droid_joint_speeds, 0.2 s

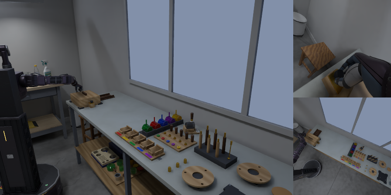R joints 77 44 -88 61 52 -59 64, 647 -355 73, 0 0 -100, 82 -57 0, 12, tips 12 22 105, 13 55 105, 6 37 59, -8 35 52, -18 34 47. Torso joints 643. Base. Camera -1639 -1030 732, 95 -3 -31, -4 -100 -2

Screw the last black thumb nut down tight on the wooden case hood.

[0.00, 0.00, 0.00, 0.00, 0.00, 0.00, 0.00, 0.83, -0.016, -0.106, 0.022, -0.017, 0.103, 0.027, 0.000, 0.000, 0.000, 0.000, 0.000, 0.000, 0.000, 0.000, 0.000, 0.000, 0.000, 0.000, 0.00]
